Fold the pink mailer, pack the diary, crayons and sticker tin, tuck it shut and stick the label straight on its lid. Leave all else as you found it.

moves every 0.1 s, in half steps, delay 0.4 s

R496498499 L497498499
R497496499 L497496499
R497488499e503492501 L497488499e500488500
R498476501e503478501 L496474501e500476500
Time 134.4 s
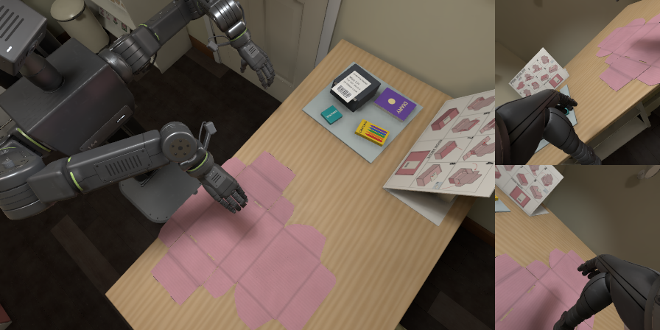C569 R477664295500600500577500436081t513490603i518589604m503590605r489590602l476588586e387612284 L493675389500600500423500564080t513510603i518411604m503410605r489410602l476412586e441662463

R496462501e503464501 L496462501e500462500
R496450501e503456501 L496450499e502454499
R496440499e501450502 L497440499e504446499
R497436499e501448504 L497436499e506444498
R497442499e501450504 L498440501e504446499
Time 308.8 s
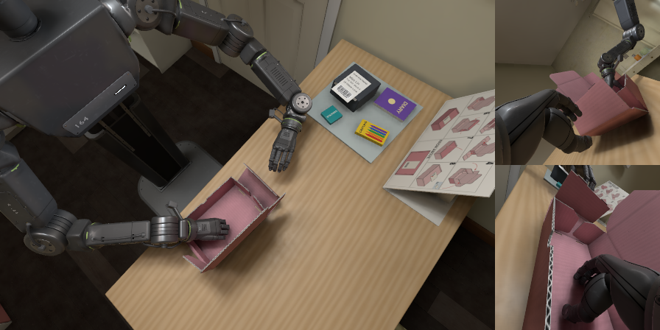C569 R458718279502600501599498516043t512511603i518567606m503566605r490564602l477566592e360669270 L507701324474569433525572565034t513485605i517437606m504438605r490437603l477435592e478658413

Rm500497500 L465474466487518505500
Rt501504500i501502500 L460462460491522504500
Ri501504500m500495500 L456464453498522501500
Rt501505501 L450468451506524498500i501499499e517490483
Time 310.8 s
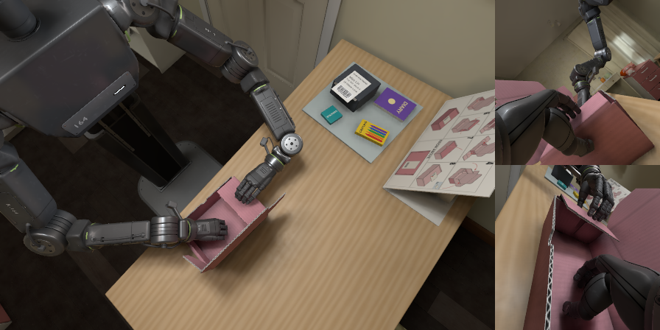C569 R457718279500600500599500516034t513514604i518564605m504558605r490564602l477566592e361669270 L483702303453575453553566553046t513490605i518431606m504431605r490432602l477429592e482660392

Ri500498500m501505500 L500516496525500475500i500505500m500503500r500503500l500503500
Rm501504500 L501518497525500475500i500506500m500503500r500502499
L501520497525500475500t500496500i499506500m500504500r500503499l500503500e521478494
Rm499500500 L503520497525500475500t500496500l500503500
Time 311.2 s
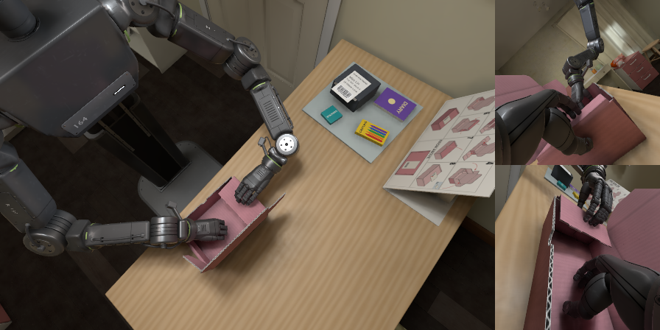C569 R457718279501600501599499516034t513515604i518564605m503559605r490564602l477566592e361669270 L483703303461584461559555559042t513488604i518434605m504432605r490436602l477434592e485657393

Ri500497500m500499500 L504520499525500475500t500496500i500504500m500503500r500501500l500503500
L502520499524500478500t500495500i500505499m500503500l500503500
L503524501522500479500t500495499m500504499l500503500
L503524501520500479500t500495499i500505499l500503500
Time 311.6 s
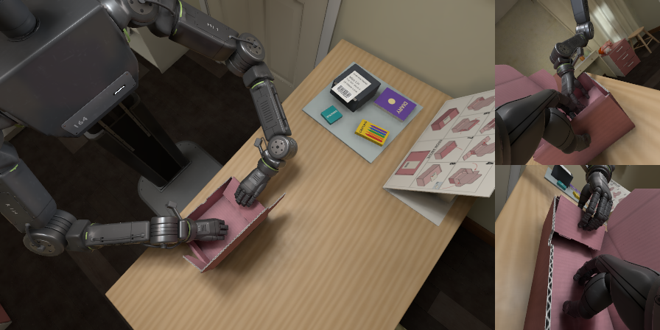C569 R457718279500600500599500516037t513515605i518565605m504564605r490564602l477566592e361669270 L484707303477595477567533567032t513481604i518438605m504436605r490438602l477438592e488654393

L504524500517500483500t500495499i500505500m500504500l500503500
Ri500496500 L504518500513500489500t501495499i500506499
Lt501495499m500504500
Lt501495498i500507498m500504499r500501500
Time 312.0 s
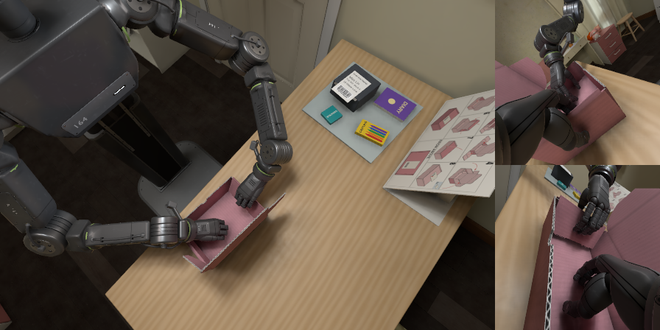C569 R457718278500600501599500516036t513515605i518564605m504564605r490564602l477566592e361669270 L484710303491599491570513570024t513476604i518441605m504439605r490439602l477441592e490651390

Lt500494499
R502502499500500500500i500495500 L502502499t500494498i500507499m500504499l500501500
Lt501492498i500508499m500505499r500501500
Rt500506499 Lt501490497i499509498m500506499r500501500
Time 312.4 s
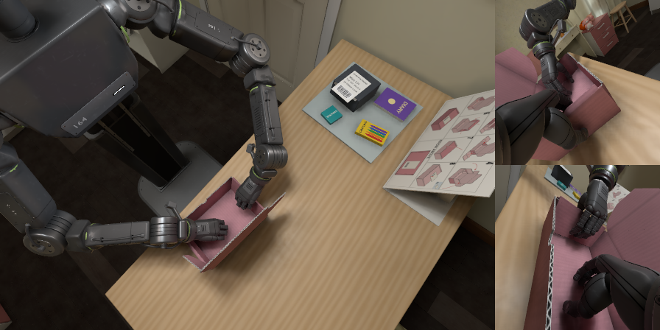C569 R457718278500600501599499516036t513516605i518565606m504563605r490564602l477566592e361669270 L484713303499600499571502570018t513472603i518442605m504441605r490439602l477444592e491650388

Rt500501499i500496499 Lt501489497i499510498l500502500
Rt500499500 Lt500488496i499511498m500506499r500502500
Rt499495500i500498499 Lt501487495i500511497m500507498
Rt499494501 Lt501485494i500512497m500507498l500502499
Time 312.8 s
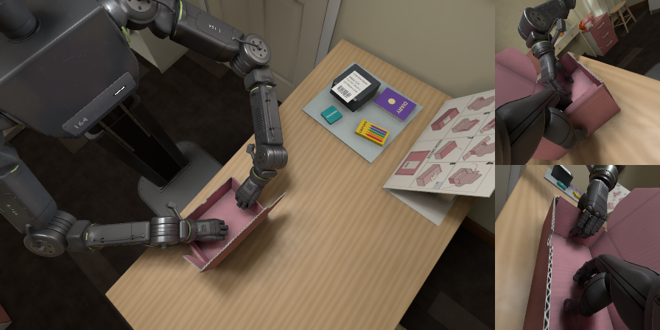C569 R457718278500600501599500516033t513518605i518564606m504563605r490564602l477566592e361669270 L485713303499600499571501570016t513471603i518442605m504442605r490440602l477444592e491650388

Rt499493500i500503500m499500500 Lt501484494m500507498r500502500l500502499
Rt499493501 Lt501483494i499512497
Rt500493501i500503501 Lt501483493i499512496m500507498r500502500
Lt502481492i499513495m500508497r500502500
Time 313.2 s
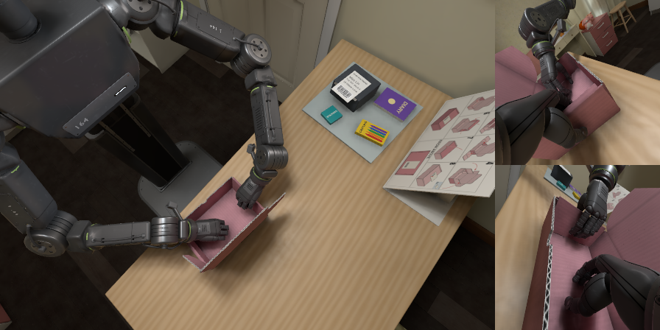C569 R458718278501600501599499516028t513521604i518560605m504563605r490564602l477566592e361669270 L485713303499600499571501570013t513470603i518445605m504444605r490442602l477445592e491650388

hold
R498508501 Lt502480491i499514495m500508497r500503500
R496520501t500497500 L498500501498500501500t503479490i499515495m500509497
R494526502 L498502501t503478489r500503499
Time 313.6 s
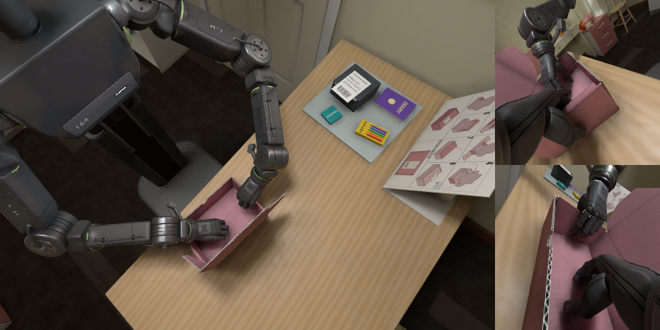C569 R458718278500600501599500516035t512515604i518563605m503563605r490564602l477566592e361669270 L485713304499600499571501570009t513468602i518447605m503446605r490444602l477446591e491650388

Lt503476488i500516494m501510496r500503499l500501500
Rt500499500i500502500 L497504499t504475487i500517493r500504499
R494526500i500502500 L497510497501500497500
Rt501500501m501500501 L497514497500500500500t504474486i498517493m500510495l500502500
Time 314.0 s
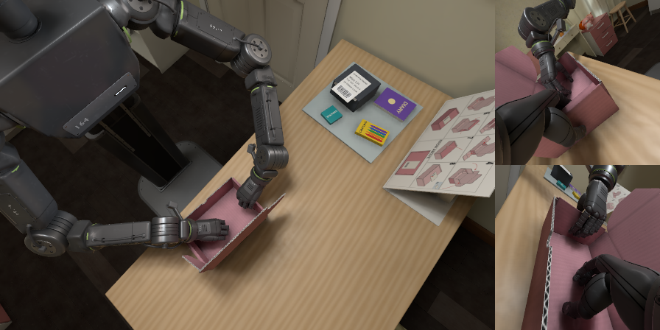C569 R458718278501600501599499515037t512513605i518562605m503563605r490564602l477566592e361669270 L485713304499600499571501570007t513467602i517448605m503447605r490446602l477446591e491650388

Ri500503500 L497514499492500507500t504472485i498517492m500510495l500501500
Rt501501501m501501501 L500512500487500516500
L502512499482500520500
Rt502501501 L502512499483500517500
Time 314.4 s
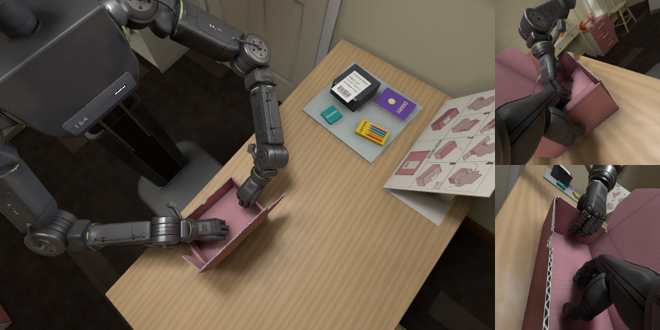C569 R458718279501600501599499515037t512513604i518562605m503563605r490564602l477566592e361669270 L485713304499600498571502570005t513467602i519449605m504448605r489447602l477447591e491650388

Ri500502501
Li496517493r501503499l500502500
Rt502502501i500501501
hold
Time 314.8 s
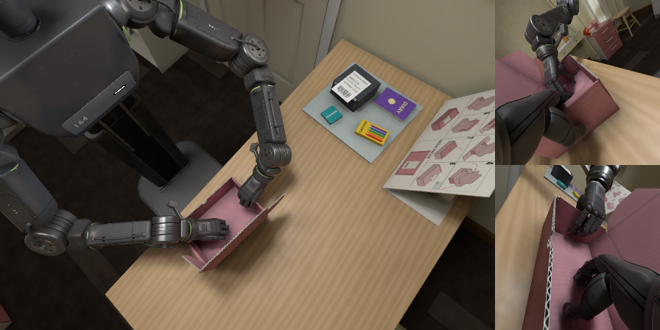C569 R458718279500600500599500515038t512513604i518564605m503564605r490564602l477566592e361669270 L485714304492599492571511570004t513466602i520451605m503449604r489448601l477447591e490652389

L499510496
hold
hold
Rt503502500 L498524494t504476487i501515493m501509496r500503499
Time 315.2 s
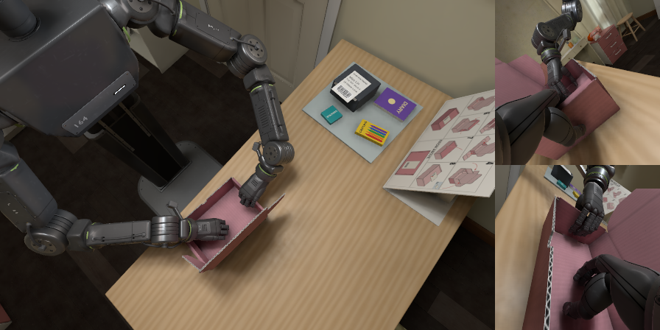C569 R458718279500600500599500515037t512514604i517564605m503564605r490564602l477566592e361669270 L485714304488598487570517569003t513466602i518450605m503449604r490448602l477446592e489653390

L497538493t503481491i501512495m501507497r500502499
L497542493t503482492m500505498l500502500
Ri501500500 L498540494t502484493i499509497m500504499r500501500l500501500
Rt504502501 L499536496t502484494i499507498m500503500r500500501
Rm500499501 L499534498t502485494i499506498m500502500
Ri501499500m500499500 L499536498t502485495i499505498
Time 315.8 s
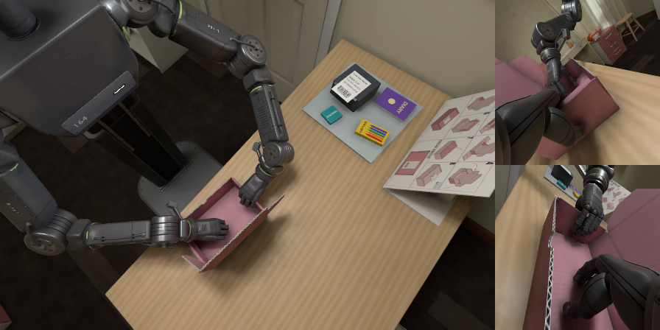C569 R458718279501600500599499515037t512514604i517564606m503564605r490564602l477566592e361669270 L485715303489598487570518569003t513467602i518451604m504450604r490449601l477447592e488654389

L499538498t502486495m500501499r500501500
Rt505501501i500498500m500498500
hold
Li500504499r500501500
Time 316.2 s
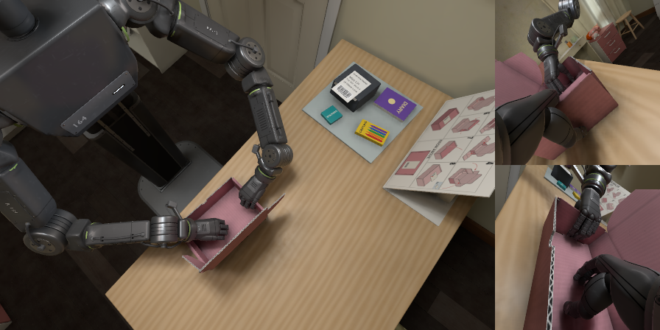C569 R457718279501600500599499515037t512515604i518565606m504565605r490564602l477566592e361669270 L485717303490599486571517568004t513469603i518453604m504452604r490449602l476447592e488654388

Lt501486496
Rt506501500m500498500
Ri500497499 Lr500501500
hold
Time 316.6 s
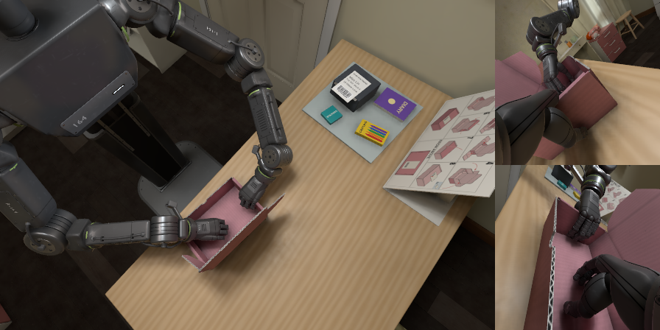C569 R457718279500600500599500516036t511515605i518565606m503564605r490564602l477566592e361669270 L485718303490599486571517568005t513470603i517453604m504452604r490450602l476447592e487655388

hold
Rt507501500i499500500
Ri500501500 L500522500r500501500
Ri500502501 L501506502
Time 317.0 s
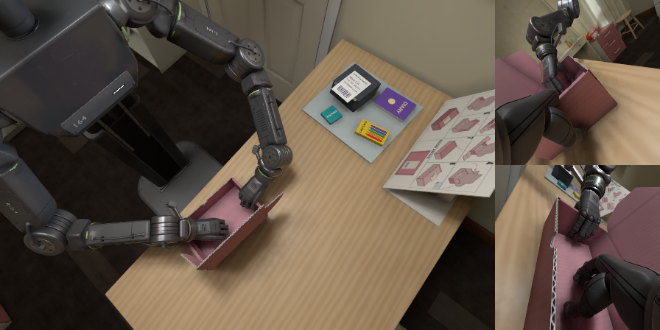C569 R457718279500600500599500516036t511515605i518564605m503564605r490564602l477566592e361669270 L485718303490599486571517569005t513471604i518453604m504452603r490451602l476447592e487655388

L501494502
Rt507502501 L501492502
Lt502486495m500501500r500502499
Ri499503501 L500496500
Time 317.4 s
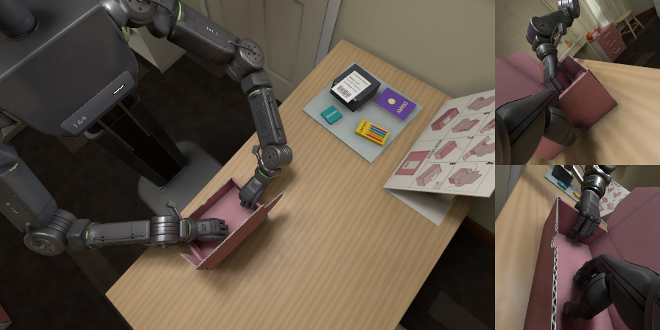C569 R457718279501600500599499516036t512515604i517562605m503564605r490564602l477566592e361669270 L485718303490599486571517569005t512471604i518453604m504452603r490451602l476447592e487655388

Ri499504501m500500501
Rt507503501
Rm500501501 Lt501491497i500503499r500501500
Rt507504501i499505501 Lt500498500i500501500m500500499r500501500l500501500
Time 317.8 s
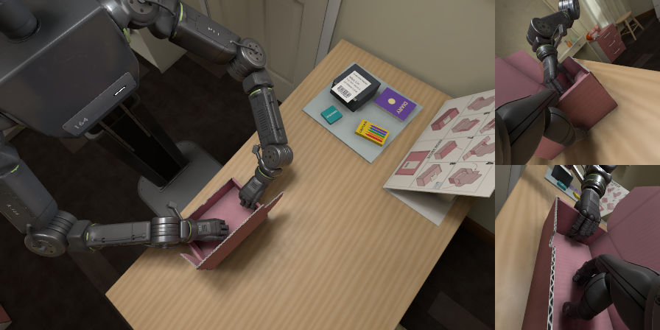C569 R458718278500600501599500516035t513514604i518561605m504562605r490564602l477566592e361669270 L485717303489599488571516569006t512471604i518453604m504451604r490451602l477447592e488655389

Ri499505500 Lt500501500i500499500m500499500r500499500l500499500
Ri499505500m499501500 Lt500501500i500498500m500498500r500498500l500498500
Rt506503500i499505500m499501500 Lt500501500i500497500m500497501r500497500l500497500
Lt500502499i500497500m500497500r500497500l500497500
Rm499502501 Lt501507499i500492500m500492500r500491500l499493500
Lt501508500i500491501m500492501r500491500l499491500
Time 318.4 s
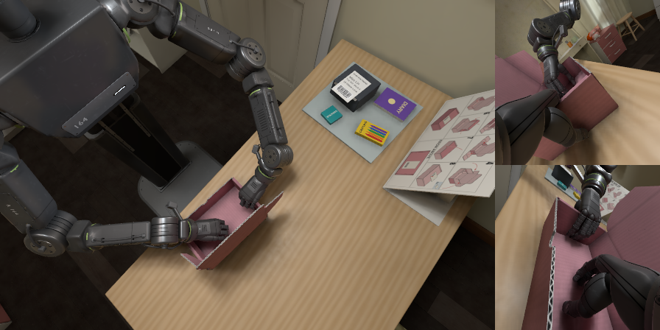C569 R458718278500600500599500516036t513515605i517563606m504563605r490564602l477566592e361669270 L485717303489599487570517569008t512473605i518452605m503451604r490451602l477446592e488654389

Ri500502500 Li500492500m500493501l500492500
Lm500496501l501494499
Rm500502501 Li500498500l501499500
Ri501501500 Lt500501500r500499500l500502500
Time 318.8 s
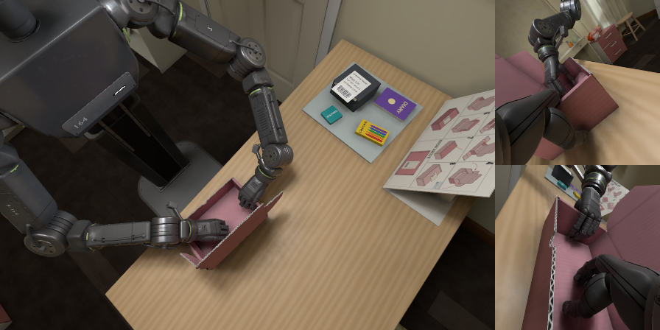C569 R457718278500600500599500516036t513515605i517565605m503563605r490564602l477566592e361669270 L485717303488598487570517569015t512475604i518448605m503447604r490447602l477442592e488654389

hold
Rm500503501
L500494500l500501500
Rt505504500i500500501 L500476500
L500450500
L501422497e525468520
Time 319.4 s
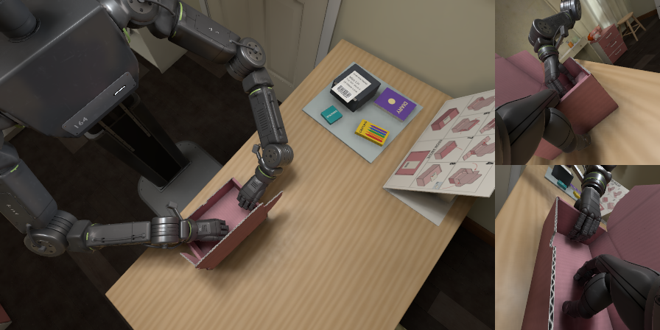C569 R458718278500600500599500516037t513515605i518565605m503563605r490564602l477566592e361669270 L485717303488598487570518569029t512482604i518440605m503440605r490439602l477436592e488655389

L499402496497494503500e528462528
Rt504504500i500499500m500503501 L494394491491484506500
L488394485486476508500
L484400482481470512500
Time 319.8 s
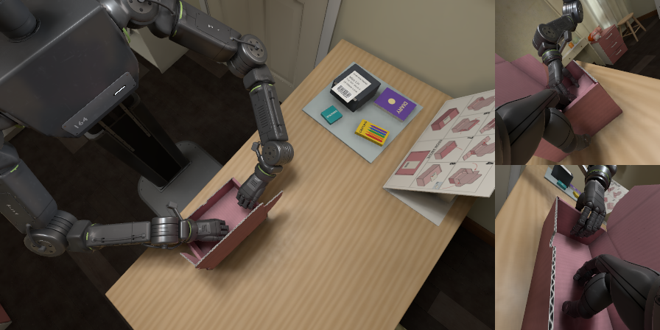C569 R458718278500600500599500516037t513515605i518565606m503563605r490564602l477566592e361669270 L485711303488598487570517569029t512482604i518440605m503440605r490439602l477437592e489653391

Rm500504501 L481408479479466513500
L481412479479464513500
L480414478478464511500
Rt504505500i500498500 L482414477478464511500
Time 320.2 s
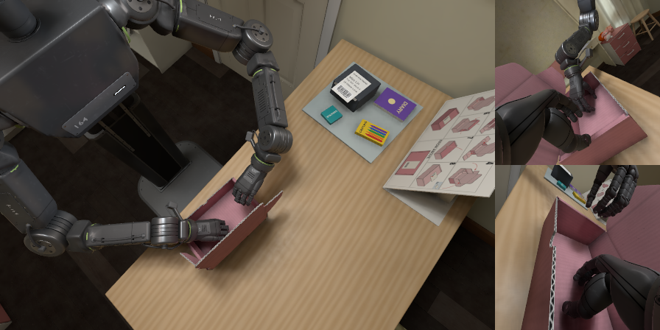C569 R458718278501600501599499516037t513514605i518565606m503563605r490564602l477566592e361669270 L483692301488597480562523575029t512482604i518440605m503440605r490439602l477437592e493647396

L482414477477462511500
L482414477477464513500
L482414477477464511500
Rt503505500 L486416475477464511500
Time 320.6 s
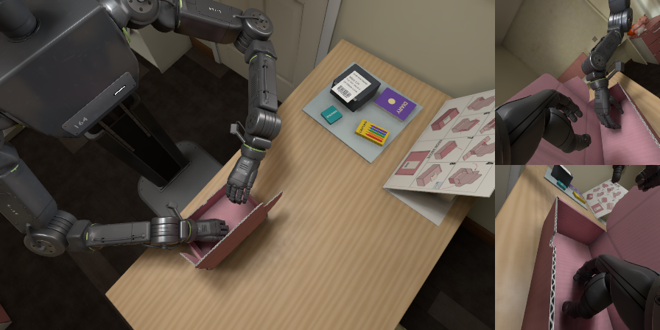C569 R458718278501600500599499516037t513515604i518565605m503563605r490564602l477566592e361669270 L480676297488593465543537583029t512482604i518440605m503440605r490439602l477437592e494644403

Ri500497500 L495418472477464511500
L509424464478464511500
L526432457478464511500
Rm500504501 L542438449478462511500
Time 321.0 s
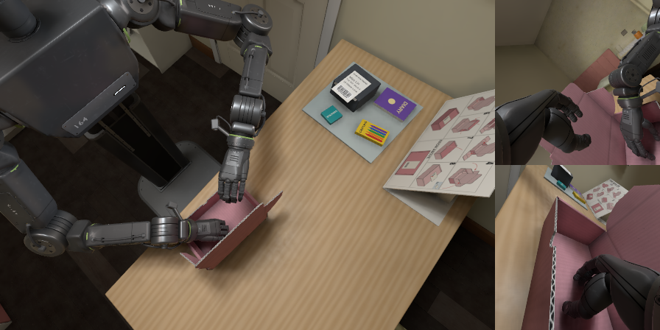C569 R458718278501600500599499516037t513515604i518565605m503563605r490564602l477566592e361669270 L477662293490587452523548584029t512482604i518440605m503440605r490439602l477437592e493643406

L553450443480466510500
Ri500496500 L556474439488478507500
L549504444493488503500t500496500i500504500m500504500r500505500l500505500
Rt503506500 L533536463i500505500m500505500
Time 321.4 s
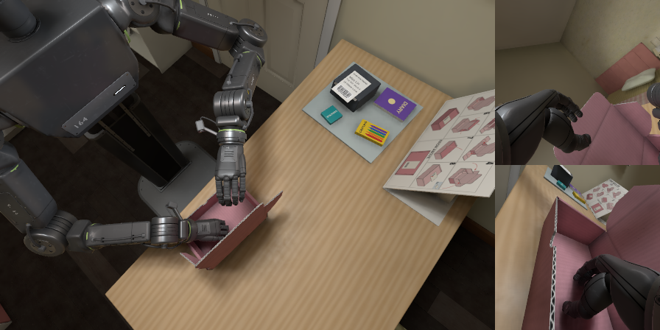C569 R458718278501600500599499516037t513515604i518565605m503563605r490564602l477566592e361669270 L478647287497580440502560580029t512482604i518440605m503440605r490439602l477437592e489650402

L517556483t500499500i500501500m500501500l500505500
Ri500496499 L507560495t501490498i499505499m500502499l500502500
L502548499t500498500i500501500m500501500
L502528499t501492498i500505499m500503499
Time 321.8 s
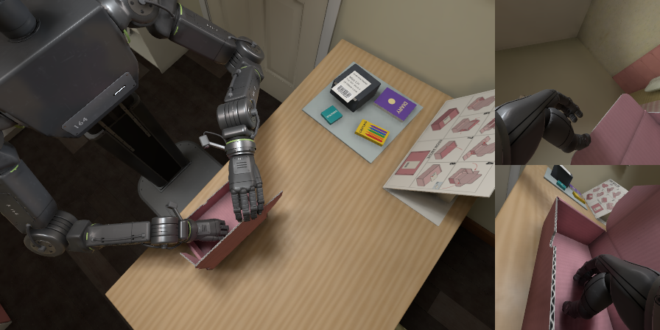C569 R458718278501600501599499516037t513514604i518564606m503564605r490564602l477566592e361669270 L488642276503574433487567573026t512480604i518442605m503441605r490441602l477439592e487655391

Lt501488496i500508498m500505499r500505500l500505500
Ri500502501 L501504497t501489497i500507498r500506500l500506500
Ri500503501 Lt501485495i499510497m500504499
Rm500502501 Lt501480491i499514495m500505498
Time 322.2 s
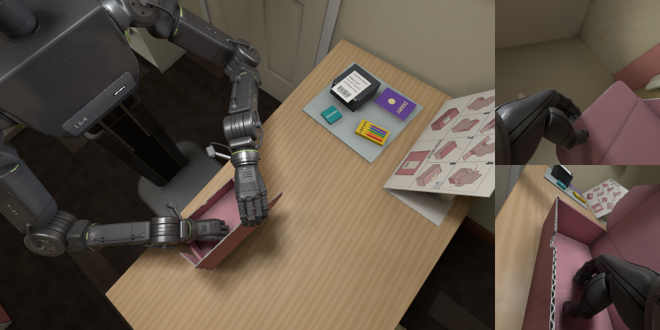C569 R457718278500600500599500516035t513515604i518561605m503565605r490564602l477566592e361669270 L489651275504573432486568572017t513474604i518445605m503444605r490444602l477442592e484658392

Ri500503500 Lt501480491
Ri500504500 Lt500481491i500516494m500505498r500502500l500502500
Rt502505500m500501501 Lt499483493i500517494m500503500r500503500l500503500
Ri500504500 Lm500503500
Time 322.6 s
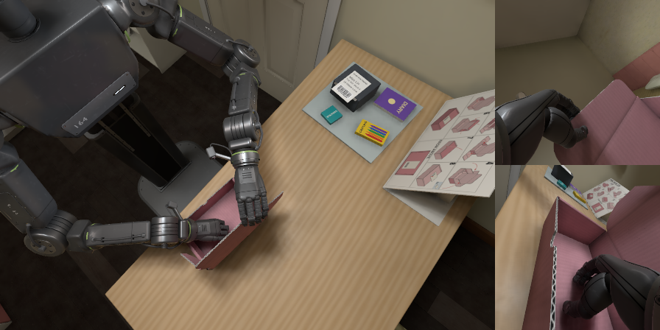C569 R457718278500600500599500516035t513515604i518561605m503565605r490564602l477566592e361669270 L489652275504574432486567573008t515469602i517447604m503449604r490449602l477448592e484659392

Lt498483492i500518493m500502500r500503500l500503500
Ri500503501 Lt498482491i501519493m500503499r500503500l500503500
Ri500501501m500500502 L499504503497500499500t498481491i501520493
L491508510490500497500
L481514518481498497500t496480490i497517493m500501500
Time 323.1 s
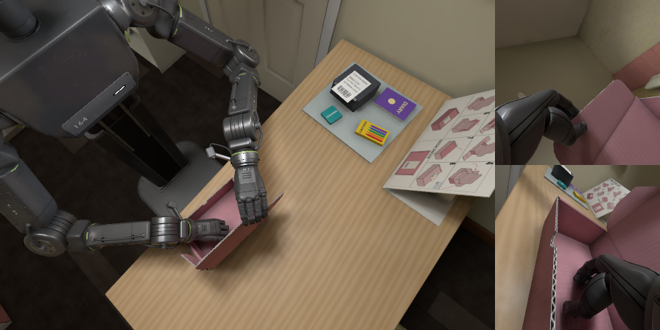C569 R457718278500600500599500516037t513515604i518564605m503565605r490564602l477566592e361669270 L489652275504574433486567573001t516465602i516448605m503455602r490452602l477451592e484659392

L475522523474498495500
L472530526469498493500
Ri501501500 L472542528467496492500t496484492i499520491m500503499
Rm501500501 L476554527465496492500t497486493i501522490m501505497
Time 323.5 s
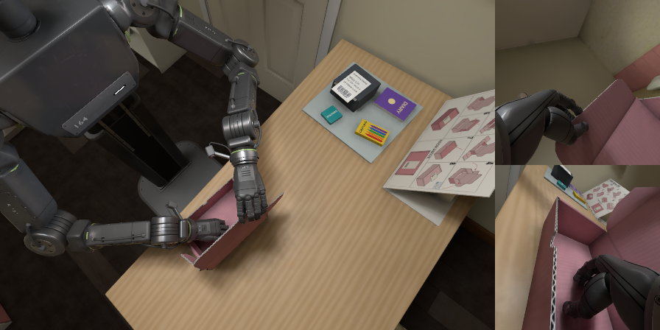C569 R458718278501600500599499516037t513515605i517564605m503564605r490564602l477566592e361669270 L489651276504573431486568572000t518466602i521450605m503457601r490455602l477453592e483659393

L482566520465496492500t496489495i499522491m501506497
L487570510467496492500
Rm501499501 L494570502469496493500t495492496m500509496
Ri500499500 L501566497472496494500t496489494m500510495r500505498
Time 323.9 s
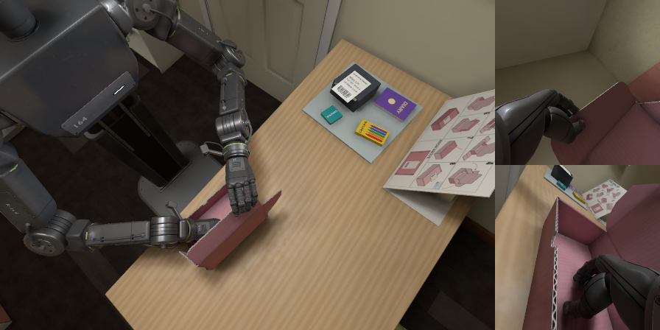C569 R457718278501600500599499516037t512515604i518564606m503564606r490564602l477566592e361669270 L484655282509557418488582556000t516460600i521448606m503455603r490455602l477453592e472666400

L508558493474496493500t497486493i502517493
L509544494481496497500t499489495i501509496m501506497r501504498
Ri499499500 L503518501501500502500t501495498i501499500m501502499r501502500
Rm501498500 L497492508518502508500t502498499i500497501m501501500r501501499l500499500
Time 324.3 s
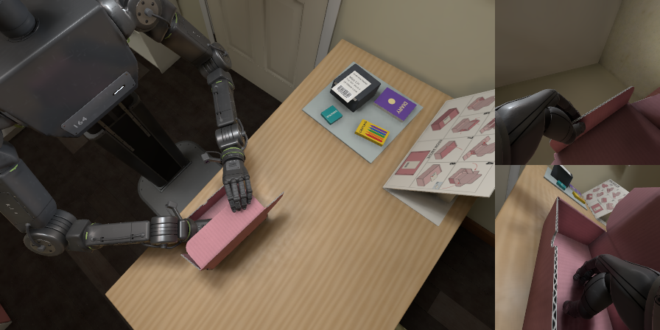C569 R457718278501600500599499515037t513515604i518565606m503565605r490564602l477566592e361669270 L481664284513537408491593536000t513464602i515453604m503453604r490453603l477453592e461672404

Ri499498500 L492472512527504509500t502498499i500497500m500500499r500501499l500498500
Rt502505500 L488460513527504509500t501500499i499497500m500499499r500500499l500497500
L488450513527504509500t501501500i500497500m500498500r500499500l500497500
L485450517524502508500t500509501i500491500m500492500r500492500l499491500
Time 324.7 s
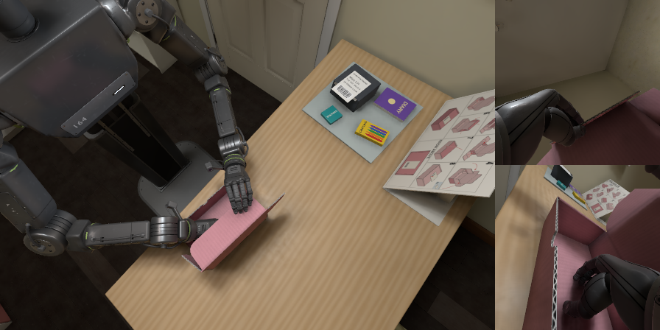C569 R457718278501600500599499515037t513515604i518564606m503565605r490564602l477566592e361669270 L481668283516528405494596528003t512467603i515453604m503450604r489450604l477453592e457674402

Rm500499501 L482456524517500504500t500516502i501485500m500487501r500488500l500487500
L483470528512498502500t499516502i503486500m500489501
L496486527i503494500r500492499l500490500
L519508527507498502500t500506501i502500501
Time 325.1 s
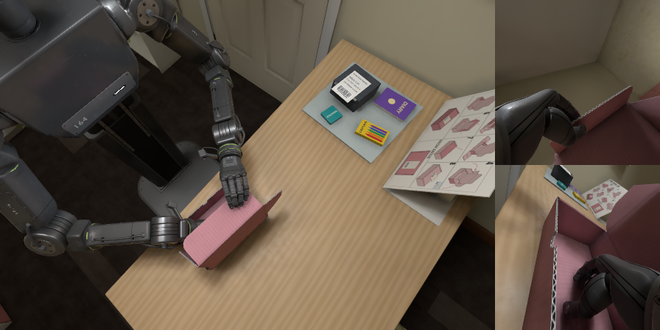C569 R457718278501600500599499516036t512515604i518564605m504564605r490564602l477566592e361669270 L479661286512544411490590543005t513467602i514448605m503449604r489450603l477450592e459672407

Rm499499500 L554536533511496500500
L580556539515494500500
L597568544515494500500
L603572543516494502500
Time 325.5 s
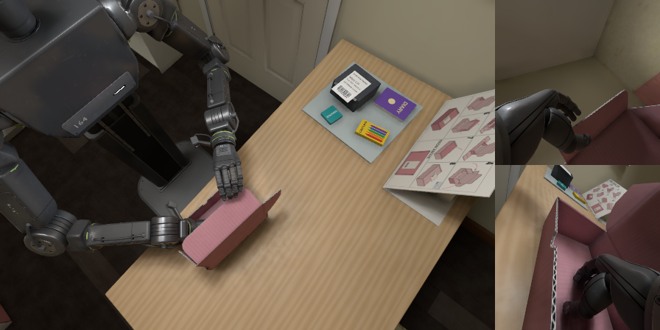C569 R458718279501600500599499516036t512515604i517564605m504563605r490564602l477566592e361669270 L476656291512550415488586549033t513482604i517435605m503437605r489439603l477437592e459671411

L603574543518492502500
Rt503506501i501499500 L601574538518492502500
Rm500500501 L598574526517492500500
Rt504506500 L589572503515492500500
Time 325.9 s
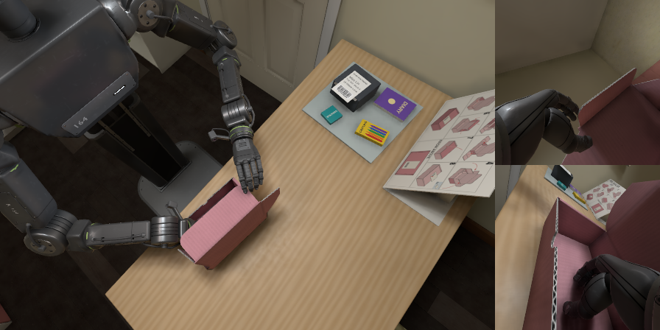C569 R458718279501600500599499516036t512515604i517564605m503563605r490564602l477566592e361669270 L490665299514557419486582556037t513485605i517434606m503437605r489436602l477434592e465664418

L573566471515494500500
L549552455513494501500
L527530464
Rm500501501
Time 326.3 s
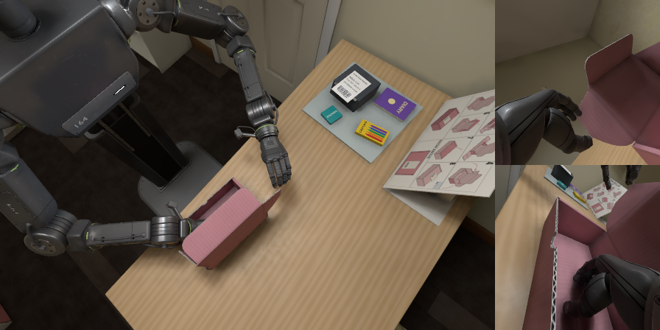C569 R457718279500600500599500516035t512515605i518564605m503563605r490564602l477566592e361669270 L508679305517565426483576563036t513485605i517436606m503437605r489436602l477434592e475655422

hold
Rm500502501
Rm500502500
L500500496
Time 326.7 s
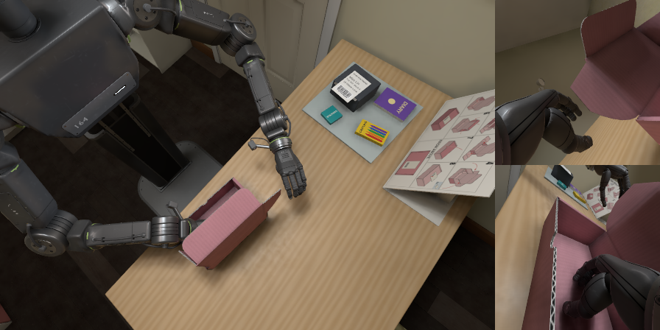C569 R458718278500600500599500516036t513514605i518563605m503562605r490564602l477566592e361669270 L517687300519570431481571567036t513485605i517436606m503437605r489436602l477434592e481655413

L501498491
L498498490
Ri499499500m500502501 L487500490
L473500498
L459502516
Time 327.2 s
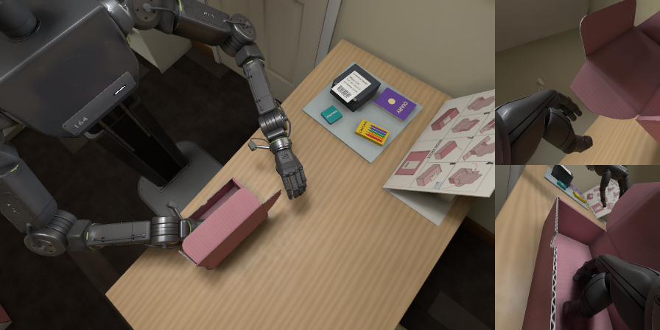C569 R458718278500600500599500516036t513515605i518564605m503563605r490564602l477566592e361669270 L517687300519570431481571568036t513485605i517436606m503437605r489436602l477434592e481655413

L448504531500498500500
L437508536500492500500
L429508526500486500500
L427506511500484500500
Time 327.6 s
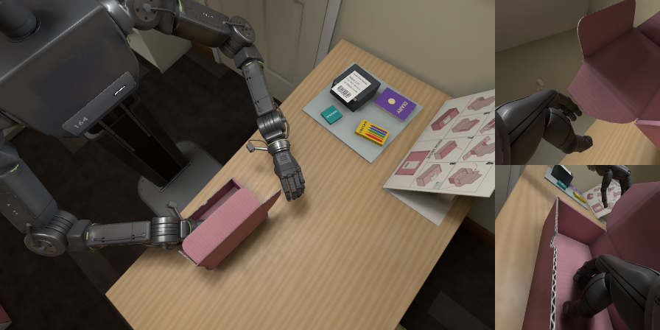C569 R458718278500600500599500516036t513515605i518564605m503563605r490564602l477566592e361669270 L515687298519570431481571568036t513485605i517436606m503437605r489436602l477434592e480657412

Rt504507499 L430502497i502500499
Rm501503501 L438496486501502497500
L447494474501514497500
L457492463502522499500i501499500
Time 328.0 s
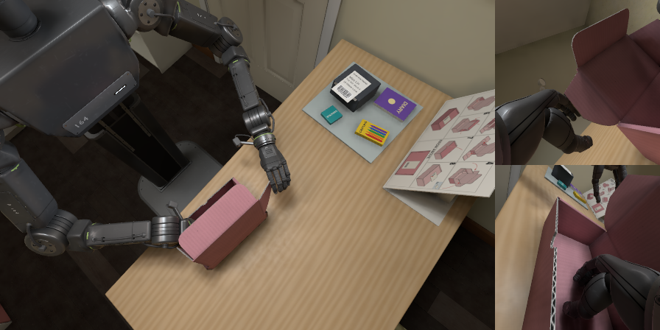C569 R458718279500600500599500516036t512514605i518563605m503563605r490564602l477566592e361669270 L504688304521570432478571566035t513485605i517437606m503437605r489436602l477434592e467663419

L467494455500522500500i501498500
L475494448i501497501
Rt504507500m500502501 L483494440500504500500
L490496435500498500500
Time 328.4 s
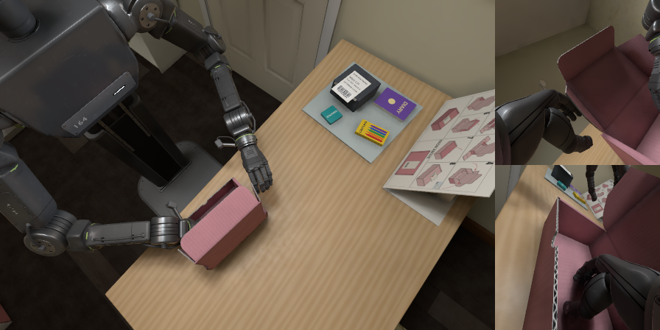C569 R457718279501600500599499516036t512515604i518564605m503564605r490564602l477566592e361669270 L494687304524570433477571566035t513485605i518438605m503437605r489436602l477434592e456669418

L497500439501496502500i500497501
L504502449
L508502465i500497500
Rt505507500 L507502480i500498500m501499501
